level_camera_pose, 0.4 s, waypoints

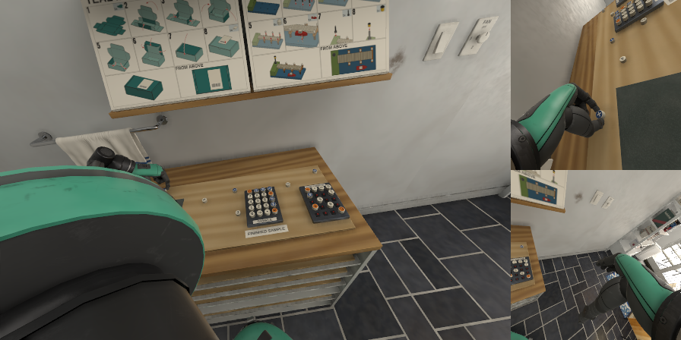R 337 3 170, 0 100 0, 68 0 74, 96, tips 15 -12 123, 21 106 124, 4 106 125, -13 107 122, -28 104 102. L -427 478 486, -1 100 1, -86 0 -51, 5, tips 15 -33 124, 16 -62 125, 7 -44 71, -10 -40 63, -21 -39 56. Base. Head 43 34. Camera 1284, -7 65 76, 99 10 0
R584501292500600500568500574096t500500500i500500500m500500500r500500500l500500500 L393620371499600501414500449005t500500500i500500500m500500500r500500500l500500500 B500500500 E500500

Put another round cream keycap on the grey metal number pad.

L426615363500600500404500473000t501490497i501510497m500500496r500500496l500500497
